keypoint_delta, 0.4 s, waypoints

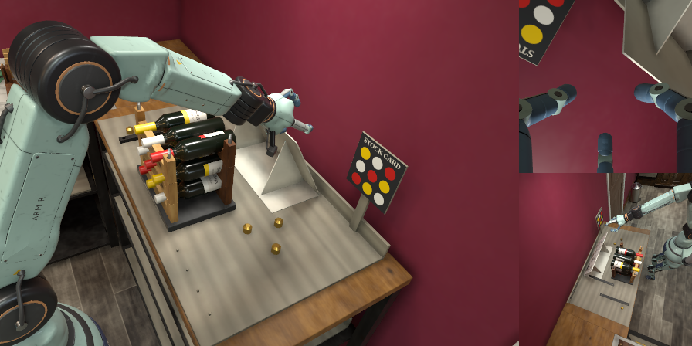R 149 510 819, 59 52 63, -72 -2 69, 70, tips 0 -43 147, 37 21 147, -37 21 147. Base. Camera 868, 7 65 76, 99 -11 0

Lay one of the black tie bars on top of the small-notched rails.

R501500500502502498494501503t500500500i500500500m500500500 B500513500
